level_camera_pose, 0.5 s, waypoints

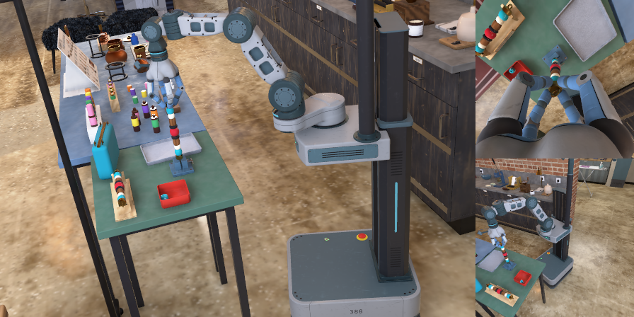R -336 741 1846, 0 100 0, 94 0 35, 20, tips 0 -18 157, 20 0 157, 0 20 157, -19 0 157. Base. Camera 1013, -6 47 88, 99 12 0
R416685711500600500594500535020t500500500i500500500m500500500r500500500 B500500500

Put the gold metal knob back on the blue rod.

R416686711500600500563500578036t500490500i508500500m500508500r492500500
